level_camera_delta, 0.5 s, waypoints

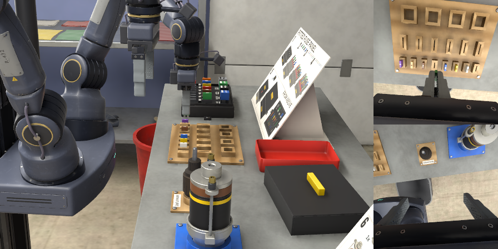R -79 305 1032, 0 100 0, -7 0 -100, 110. L 8 498 1410, 0 100 0, -2 0 -100, 4. Base. Camera 596, 1 36 93, 100 -2 0

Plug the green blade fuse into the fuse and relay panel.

R500500500500500500500 L512501696501500500496 B500500500
